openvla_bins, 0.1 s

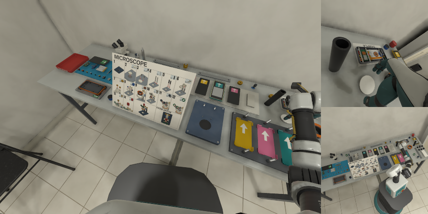R 690 43 608, 1 56 83, 93 -31 19, 71, tips 15 4 124, 24 90 125, 6 90 125, -10 40 66, -21 39 60. Base. Camera 584, -2 -57 -82

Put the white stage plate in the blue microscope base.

129 130 131 128 128 128 188 128 128 128 128 128 128 128 128 128 128 128 128 128 128 128 128 128 128
